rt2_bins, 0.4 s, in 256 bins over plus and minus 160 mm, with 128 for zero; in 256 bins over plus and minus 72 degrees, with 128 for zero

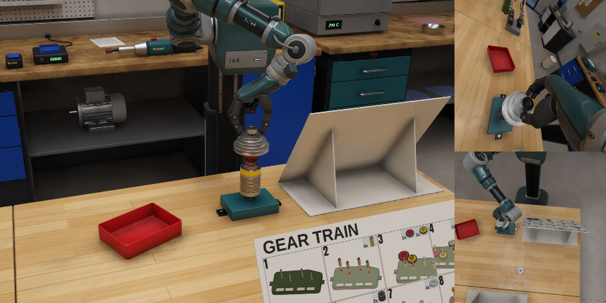R 536 -80 1085, 1 0 -100, -32 -95 0, 39, tips 15 20 125, 24 74 125, 6 74 125, -10 40 67, -21 39 59. Base. Camera 1737 -421 1583, -89 21 -41, 22 97 1

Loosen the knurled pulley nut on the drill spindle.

0 128 128 120 128 128 128 149 128 128 128 128 128 128 128 128 128 128 128 128 128 128 128 128 128 128
